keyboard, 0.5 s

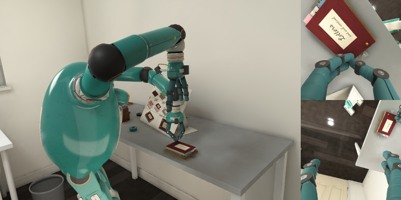R 84 214 811, 0 100 0, 46 -1 89, 126, tips 0 -75 146, 12 74 147, -12 74 147. L 101 486 1116, -1 100 0, -100 -1 5, 0, tips 0 3 142, 12 -2 144, -12 -11 145. Base. Camera 539, -1 24 97, 100 6 0

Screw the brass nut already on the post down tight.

L> r1 w3 e49
